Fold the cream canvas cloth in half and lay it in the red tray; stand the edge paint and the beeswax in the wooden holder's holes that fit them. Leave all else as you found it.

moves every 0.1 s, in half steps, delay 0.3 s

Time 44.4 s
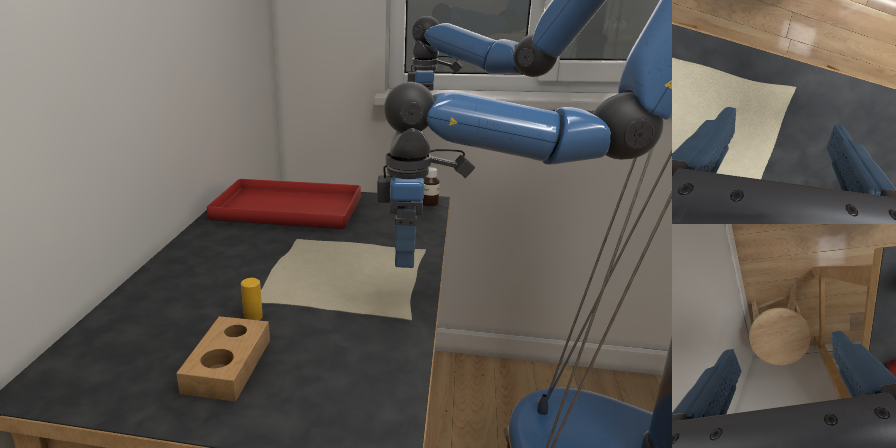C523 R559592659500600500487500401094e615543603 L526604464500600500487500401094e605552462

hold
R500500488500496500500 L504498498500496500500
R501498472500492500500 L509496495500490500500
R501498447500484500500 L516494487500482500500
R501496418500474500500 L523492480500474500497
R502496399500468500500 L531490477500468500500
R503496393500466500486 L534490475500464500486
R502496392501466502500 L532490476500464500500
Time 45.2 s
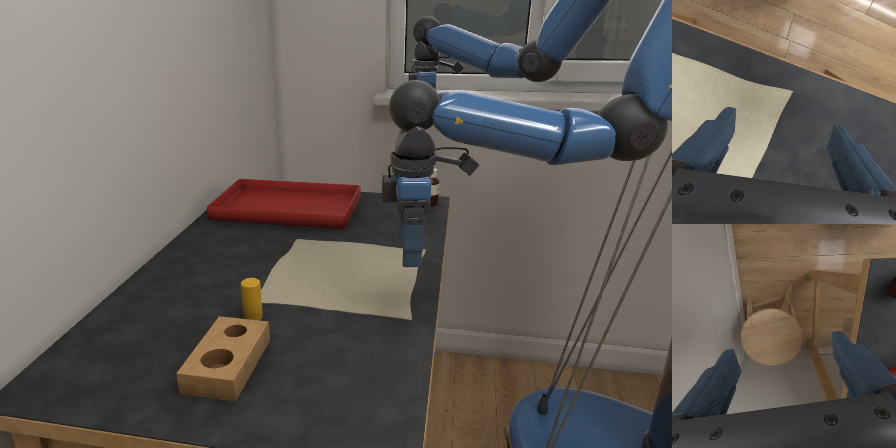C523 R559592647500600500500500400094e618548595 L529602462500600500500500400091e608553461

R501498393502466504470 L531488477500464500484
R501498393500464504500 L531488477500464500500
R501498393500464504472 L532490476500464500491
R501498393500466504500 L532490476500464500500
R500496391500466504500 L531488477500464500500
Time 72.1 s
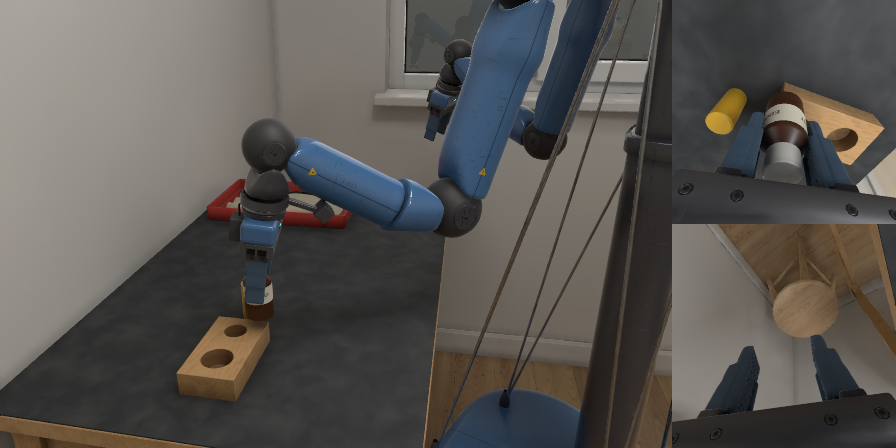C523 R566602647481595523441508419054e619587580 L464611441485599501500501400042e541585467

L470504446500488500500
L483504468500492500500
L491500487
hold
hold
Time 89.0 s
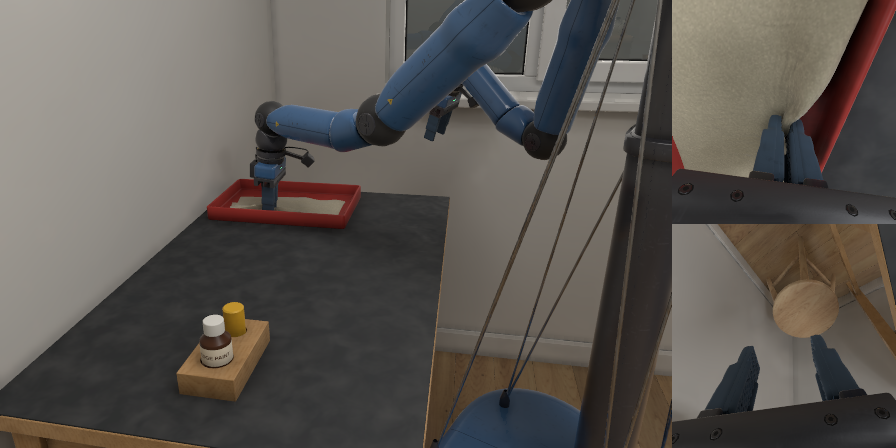C523 R566602647481595523441508419054e619587580 L457630578491599505479503402008e520562521

L503494501
L503482501501500502500
L504470500500500504500
L506452499499500507500
L506438499500500512500
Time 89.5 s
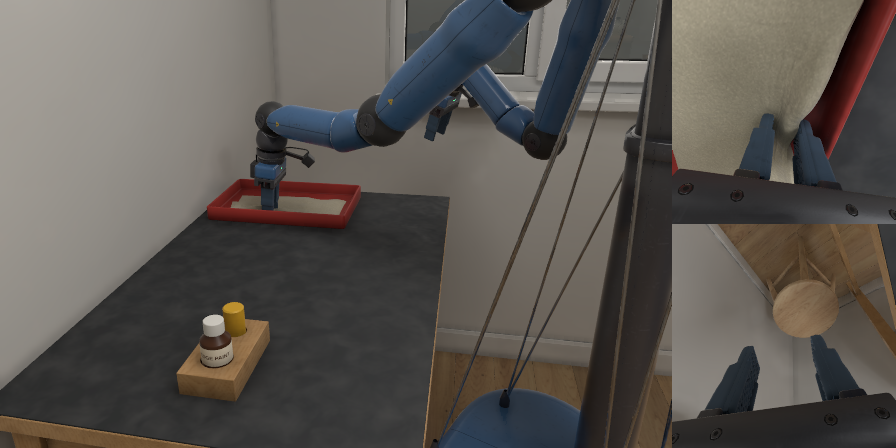C523 R566602647481595523441508419054e619587580 L457630578491599505479503402023e521563521

L509442500500500512500
L507456501499500510500
L502476499
L500492500
hold
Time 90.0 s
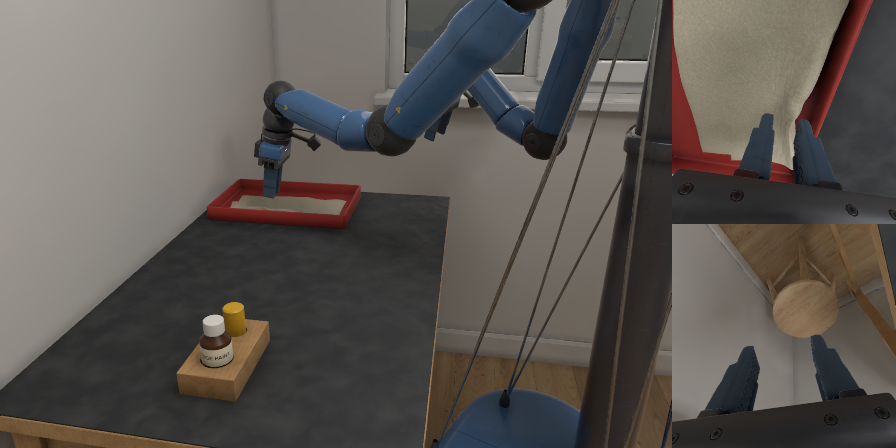C523 R566602647481595523441508419054e619587580 L459616578482598505479501402023e526567519

hold
L503514510
L507530521
L509544534
L510554540
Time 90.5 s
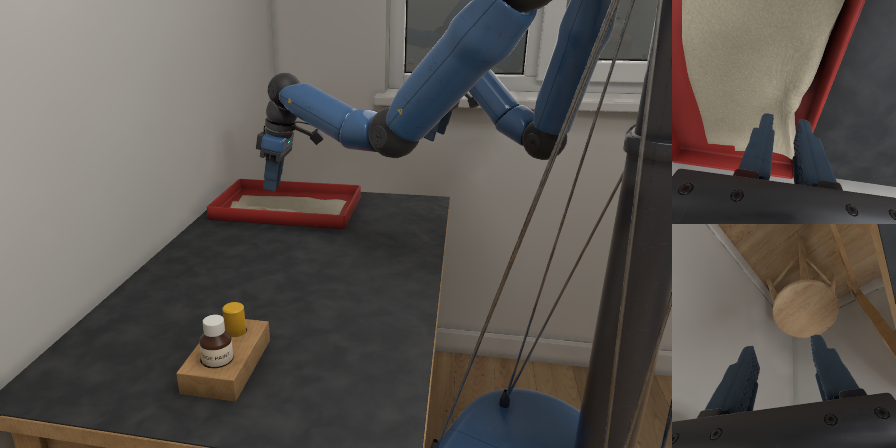C523 R566602647481595523441508419054e619587580 L459615579481598504479500402023e526567520

L507554535
L506544524
L504528511
L502516504
L503508505
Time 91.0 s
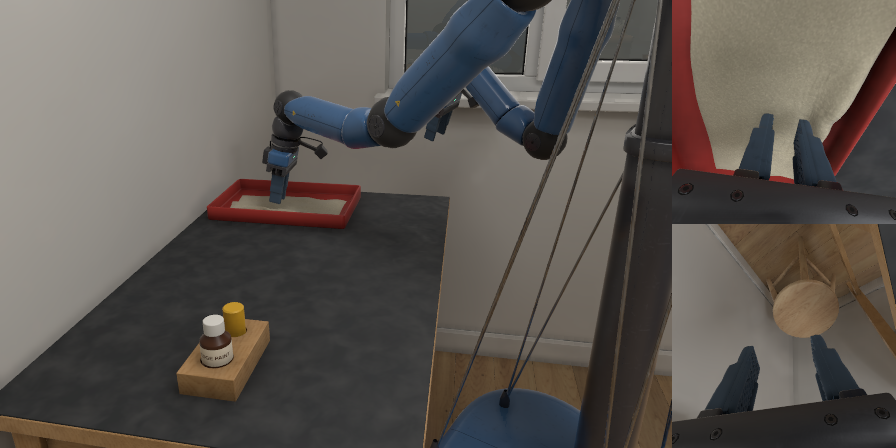C523 R566602648481595523441508419054e619587580 L461628587481598504479500402023e525562526

L504504511
L504504516
L503504519
L504504520
L506504519
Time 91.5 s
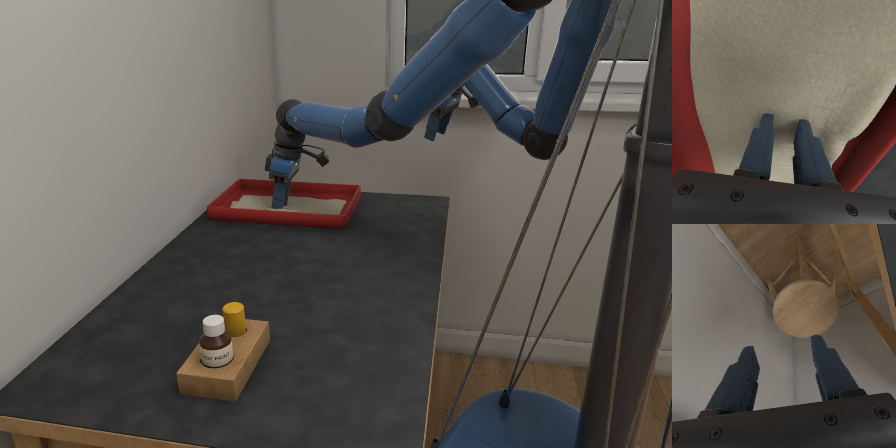C523 R566602647481595523441508419054e619587580 L462631590481598505479500402023e524560528

L506504519
L505502518
L504494511
L500484504
L492470498
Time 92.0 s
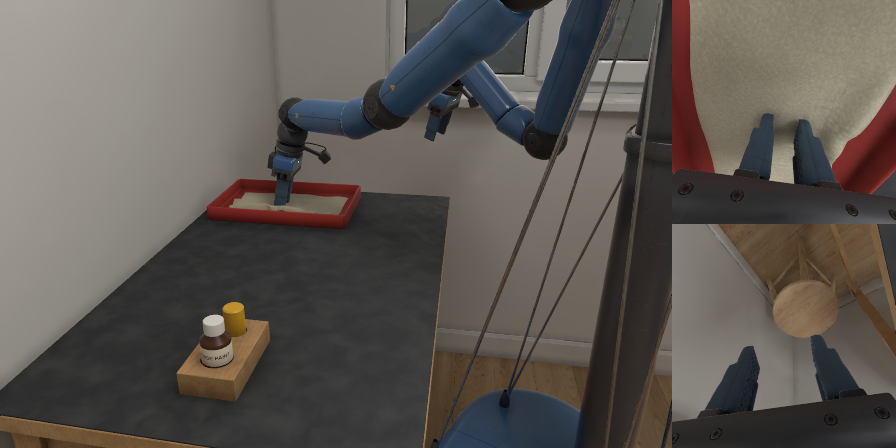C523 R566602647481595523441508419054e619587580 L463631595481598505479500402023e523555533

L481460490501500502500
L463460474502500504500
L448464462501500506500
L445474462501500506500
L454484470500500504500
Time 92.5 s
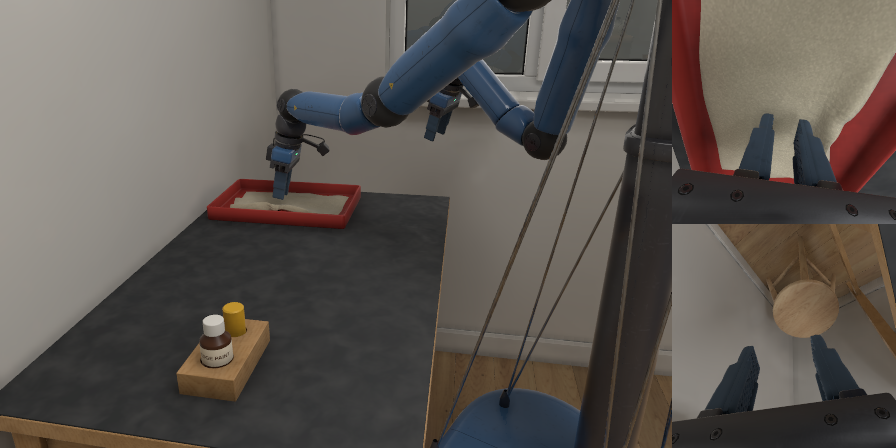C523 R566602648481595523441508419054e619587580 L460624595480598505478501402023e522556530

L474494482
hold
hold
L503498501
hold
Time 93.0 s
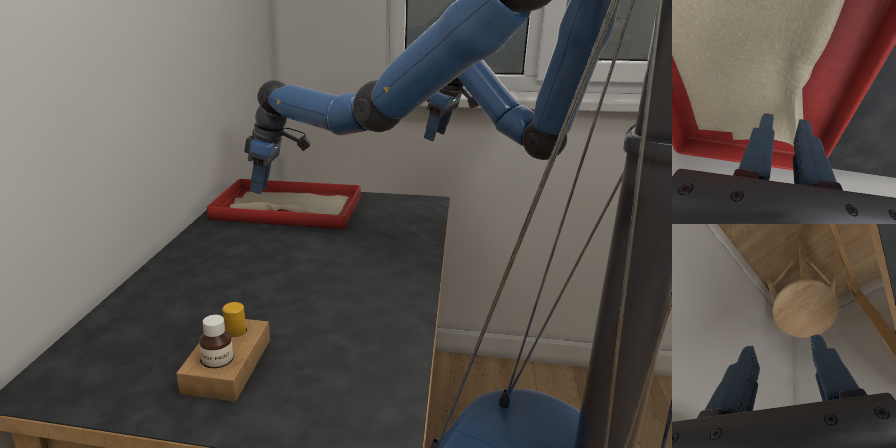C523 R566602647482595523441508419054e619587580 L449619587477597505479500402023e519556527

L499500498501500502504
L489506497505500502500
L479514495507500501509
L470520491512500500500
L465526490514500501500
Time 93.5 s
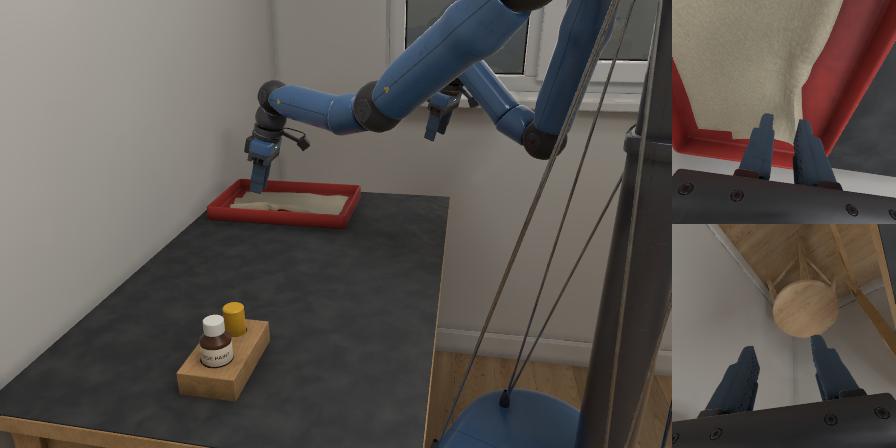C523 R566602647481595523441508419054e619587580 L449619587476597506478501402023e519557526

L475532491
L486530496504500500500
L497524499503500501500
L500518500501500502495
L500510500
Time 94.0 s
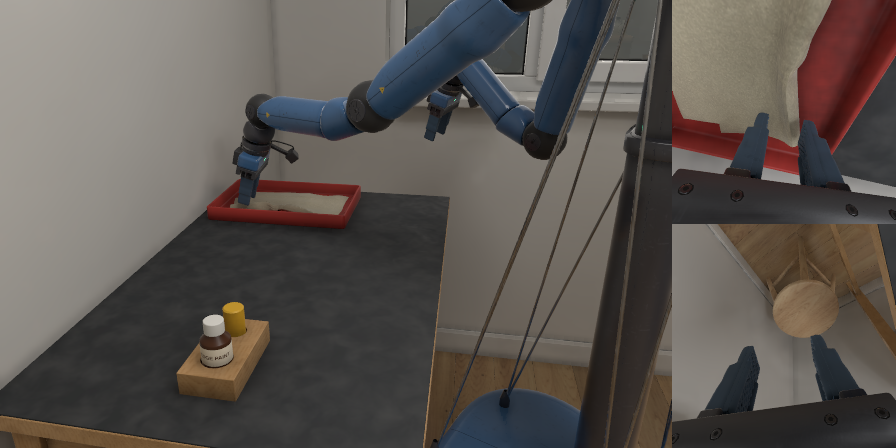C523 R566602647481595523441508419054e619587580 L441626585476596515479509403032e514555524

L499502498502500499488
L498498496
L499500494502500499490
L499500494503500501490
L499500494503500501497
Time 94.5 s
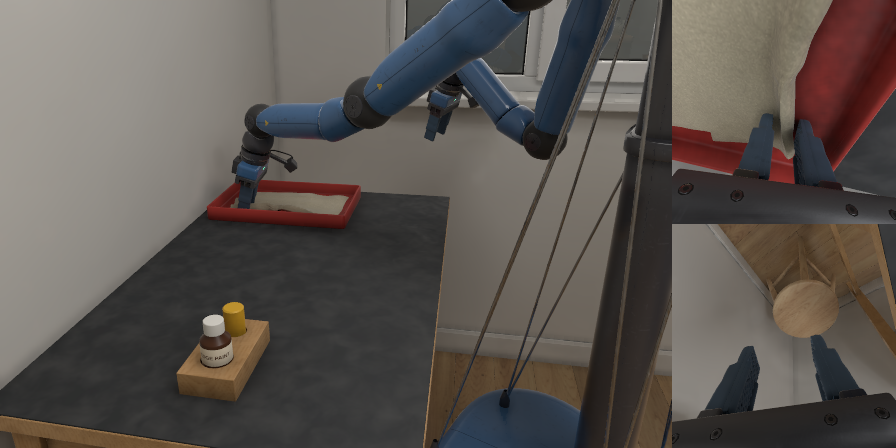C523 R566602647481595523441508419054e619587580 L441630585476596516479511403020e514554524

L500500496502500499500
L500500496502500499495
L499498494502500499500
L501502493502500499500
L500502496
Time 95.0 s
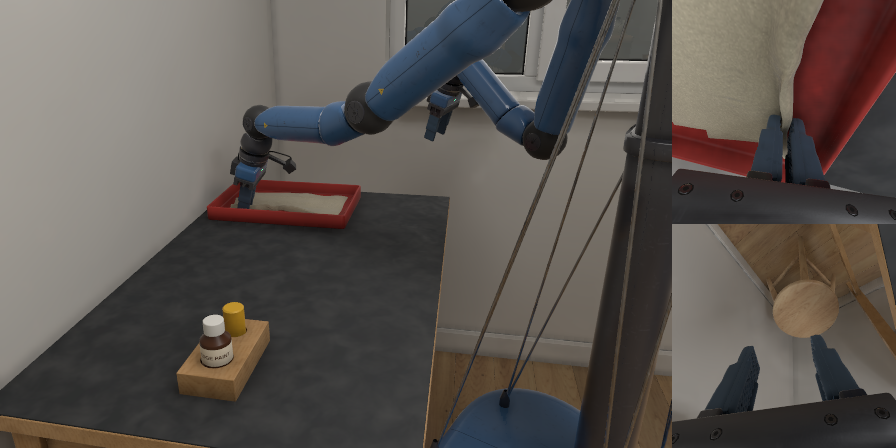C523 R566602647481595523441508419054e619587580 L441629584476595518479513403004e514557522

L500502496502500499500
hold
L501502497504500498500
L500500496509500495500
L498498492512500493500
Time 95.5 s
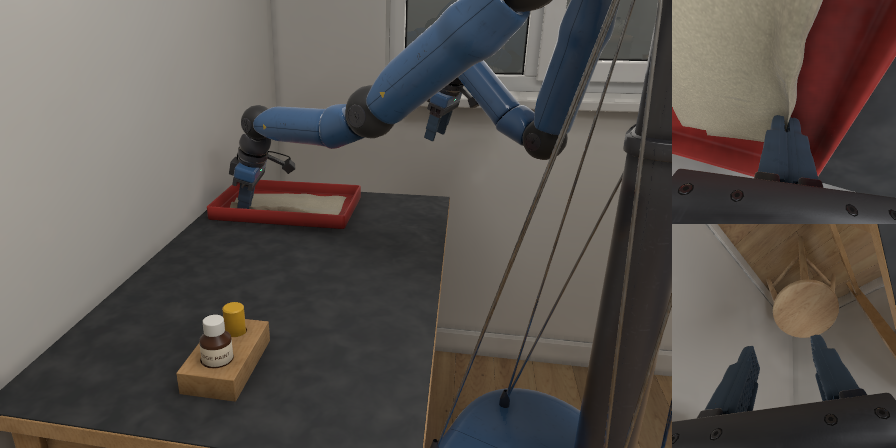C523 R566602647481595523441508419054e619587580 L441629583476595520479515403003e515558521

L497500490517500493500
L498502492519502492511
hold
hold
L501498502497500499500
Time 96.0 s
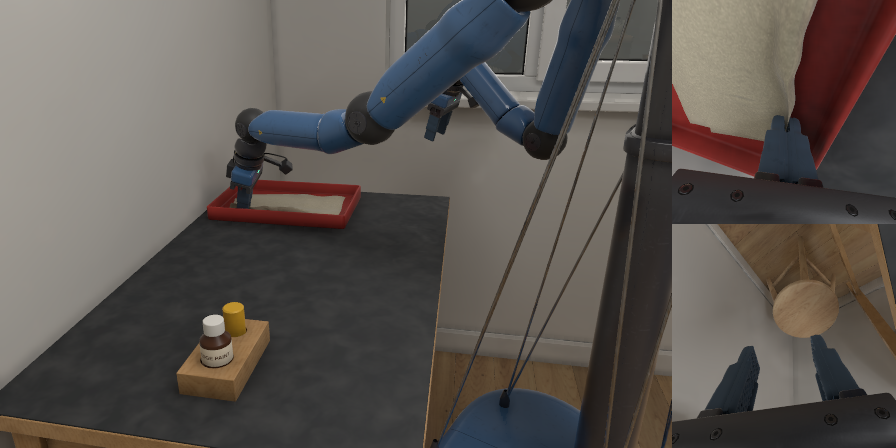C523 R566602647481595523441508419054e619587580 L440629581481593530480527406003e514561516

L500496504496500500500
L500490500494500501500
L500486496490500503500
L498478492486500503500
L499470489481500503500
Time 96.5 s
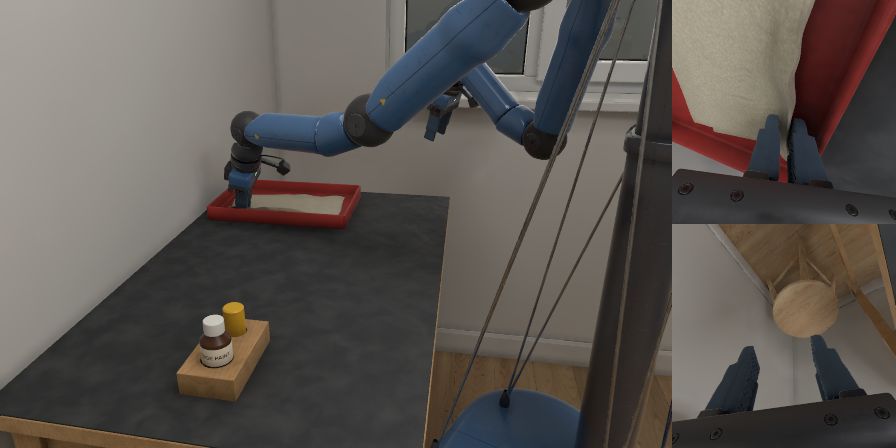C523 R566602648481595523441508419054e619587580 L440629581483594531479527406014e514560516

L506460490478500505500
L513458491478500505500
L511472494486498503500
hold
hold
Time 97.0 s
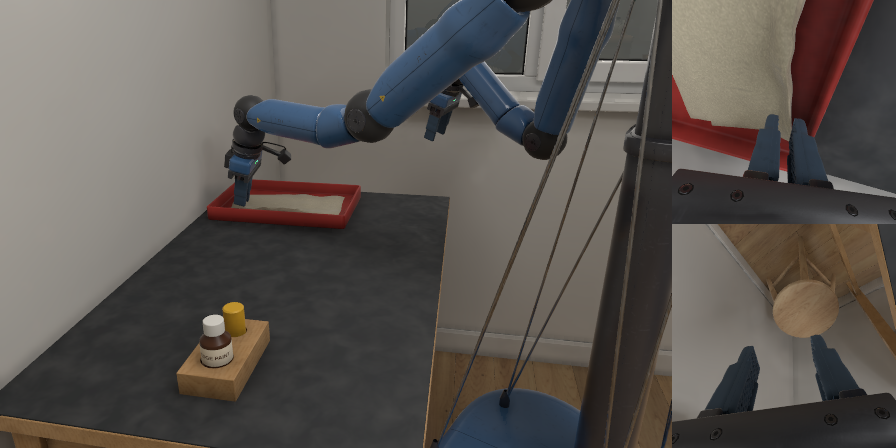C523 R566602647482595523441508419054e619587580 L441621579479597515479511403014e516559520

hold
hold
L504488500498502501506
L511474496498502501520
L520456491
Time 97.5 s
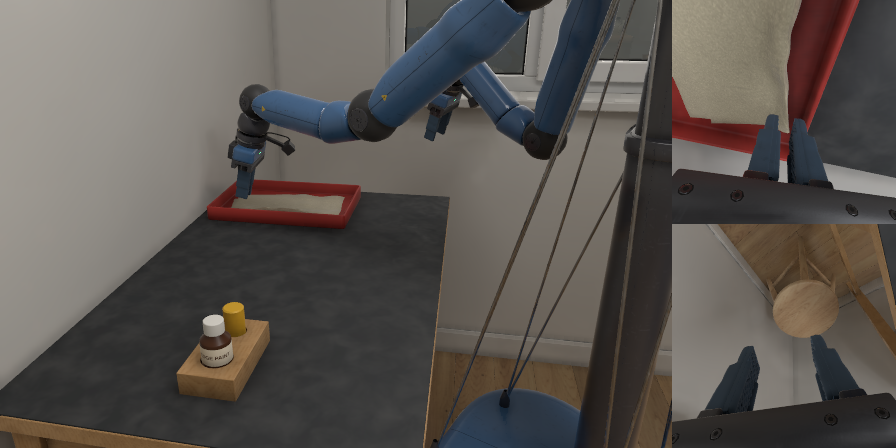C523 R566602647482595523441508419054e619587580 L442619578478597511479507402014e516559520

L528440489497500499535
L530432488
L529436486496500500517
L522450490
L515470494
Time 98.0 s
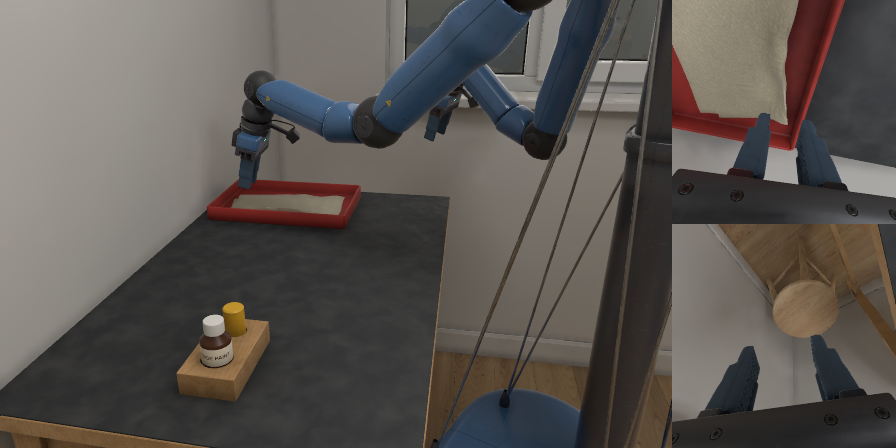C523 R566602647481595523441508419054e619587580 L446607576478597510478505402044e520563519

L507486496
hold
hold
hold
hold
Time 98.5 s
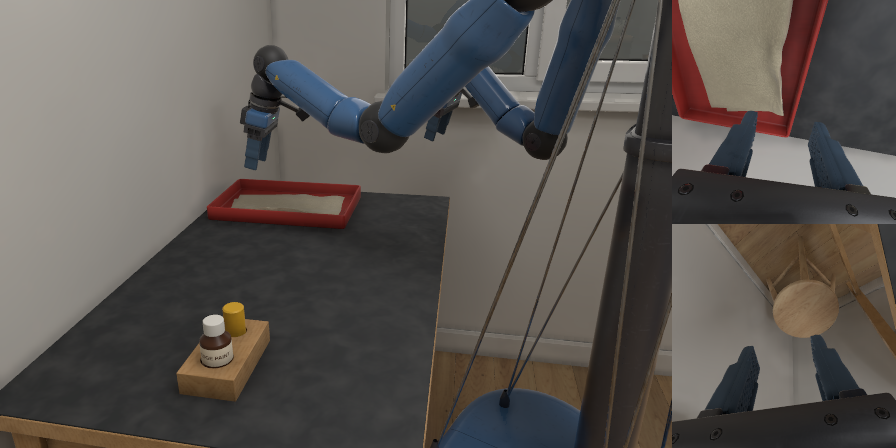C523 R566602647481595523441508419054e619587580 L451598574478597508478503402054e521564519

hold
hold
hold
hold
hold
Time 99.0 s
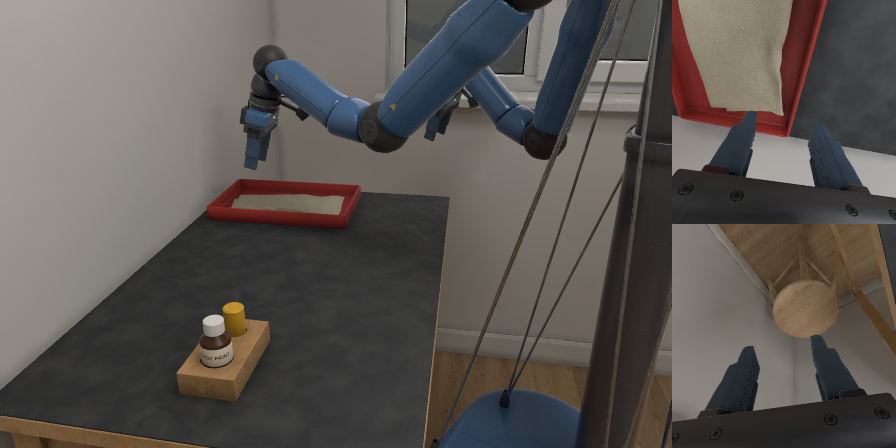C523 R566602647481595523441508419054e619587580 L451598574478597508478503402054e521564519

hold
hold
hold
hold
hold
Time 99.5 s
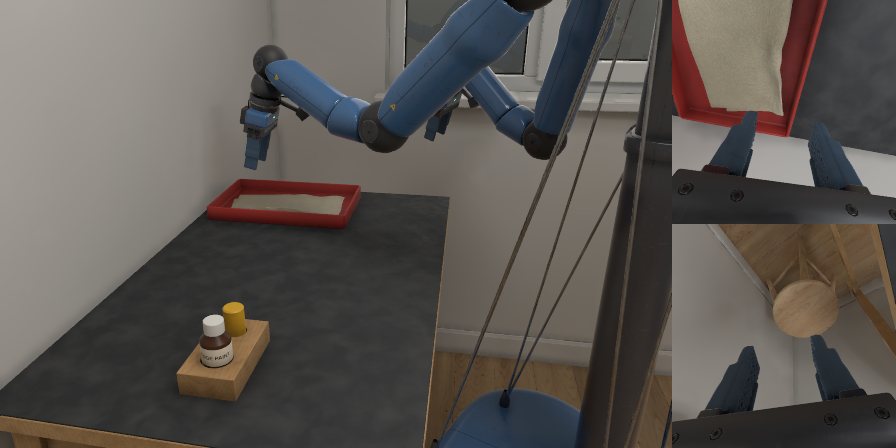C523 R566602647481595523441508419054e619587580 L451598574478597508478503402054e521564519

done
